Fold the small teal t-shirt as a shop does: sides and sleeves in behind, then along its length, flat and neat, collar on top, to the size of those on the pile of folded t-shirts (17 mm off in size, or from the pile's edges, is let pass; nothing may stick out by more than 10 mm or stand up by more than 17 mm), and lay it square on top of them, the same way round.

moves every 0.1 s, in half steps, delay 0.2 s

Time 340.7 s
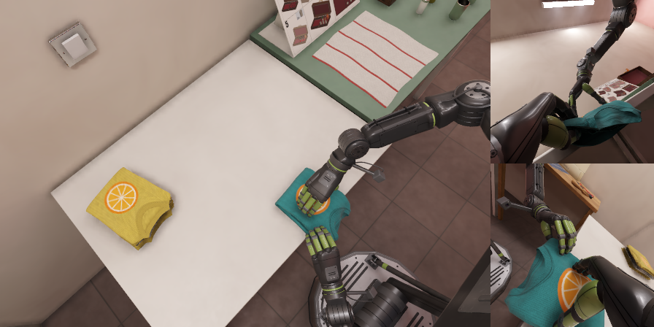C566 R552731324499600499433499426096t515488623i521605624m504605625r487606622l472602604e636660362 L549732299478537590509593464016t515468625i521437626m504438625r487438622l472436610e562706179

L502492501504500499500t500508500i500493501m500491500r500491500l500490500
L502492501504500499500t500504501
L502494494504500501500t500505500i500495500m500494500r500494500l500493500
Rm500499499 L504496489504500501500i500497500r500497500
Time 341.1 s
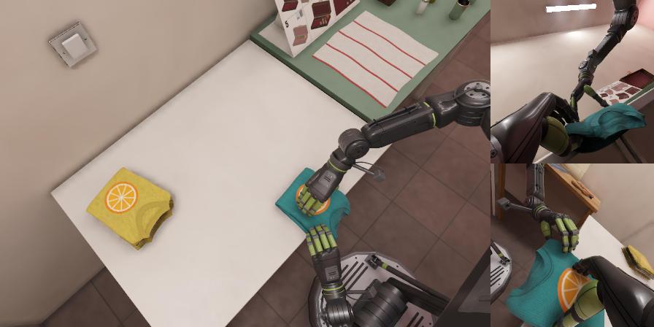C566 R552731324499600499433498426096t515488623i521605624m504605626r487606622l472602604e636660362 L549730300478533592508594468033t515477624i521429625m504429625r487429622l472427610e562707180

L506500483504500501500t500502500i500498500m500498500r500498500l500498500
L506500479504500501500t500503500i500497500m500497500r500497500l500497500
L506500477504500501500
L508500477506500502500t500503500i500497500m500497500r500497500l500497500
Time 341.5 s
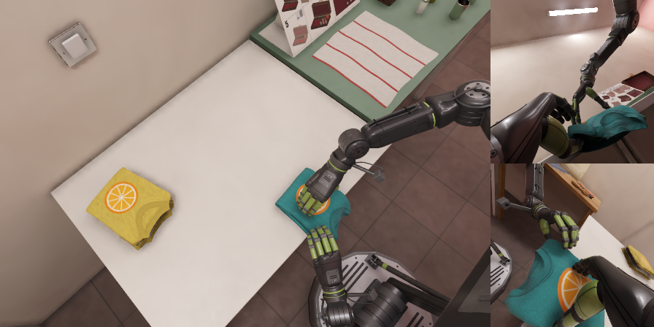C566 R552731324499600499433498426096t515488623i521605624m504605625r487606622l472602604e636660362 L550730296478531593507595470040t515480624i521426625m504426625r487425622l472423610e562706178

L508500477506500502500
L506500477506500502500t500503500i500497500m500497500r500497500l500497500
Ri500501500 L506502477508500501500t500503500i500497500m500497500r500497500
Rm500500501 L506502477508500501500t500503500i500497500m500497500r500497500l500497499
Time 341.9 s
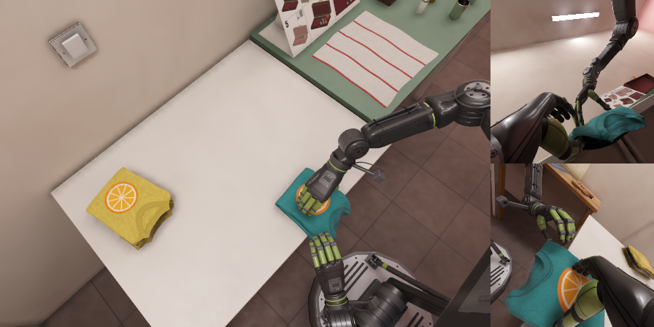C566 R552731324499600499433499426096t515488623i521605624m504605625r487606622l472602604e636660362 L551730292477526594506596474046t515483624i521423625m504423625r487422622l472420610e562705176

L507504479509500503500t500505500i500496500m500496500r500495500l500496499
Ri500499500 L507506481511500504500t500503500r500497500
L506508483512500502500t501505500i500495500m500495500r500495500l501497501
L505508485512500502500i500497500m500497500r500497500l500497500
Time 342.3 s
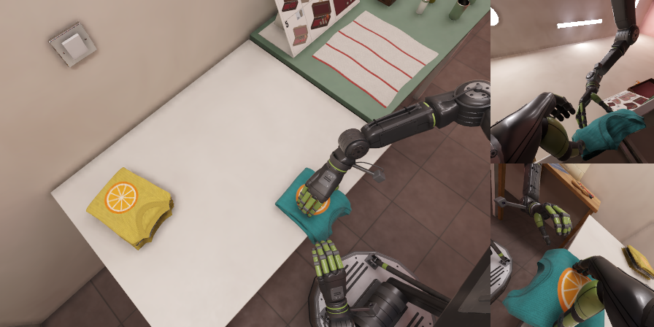C566 R552731324499600499433499426096t515488623i521606624m504606626r487606622l472602604e636660362 L552731287477520595505598480054t514487624i521419625m504419625r487418622l472416609e562704175

L504508489509500503500t500505500i500495500m500495500r500495500l501498500
L503506491508500503500l500498500
L502502494l501499500
L503500497502500501500t500501500l500499500
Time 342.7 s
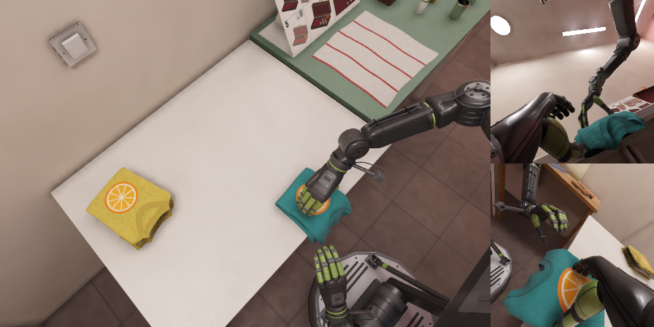C566 R552731324499600499433498426096t515488623i521605624m504605626r487606622l472602604e636660362 L553733285477512597503599488063t515492624i521414625m504414625r487413622l473413609e563706177

Ll500499500
Rm500500499
L500498500l500499500
R500500500
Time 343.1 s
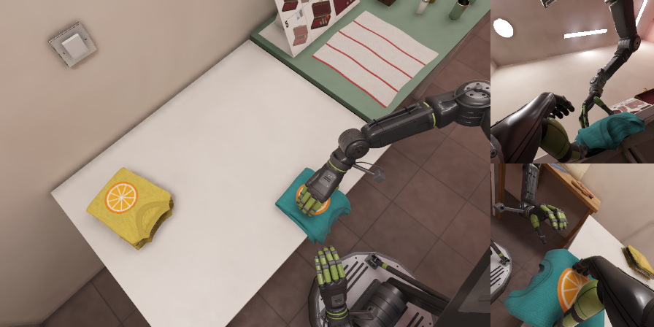C566 R552731324499600499433498426096t515488623i521605624m504605625r487606622l472602604e636660362 L553733284477510597502599490066t515494624i521413625m504413625r487412622l473410609e564706178

R499500502
R497498503
R496498505
R495500507m499499501
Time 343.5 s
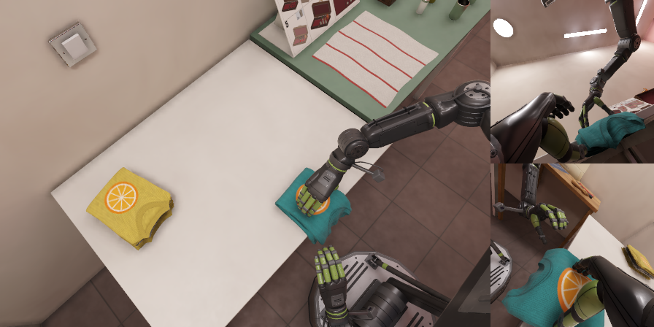C566 R551731324499600499433499426096t515488623i521605624m504606625r487606622l472602604e636660362 L553733284477511597502599490066t515494624i521413625m504413625r487412622l473410609e564706178

R494500506
R494498506501502498500
R495498507
R495498507
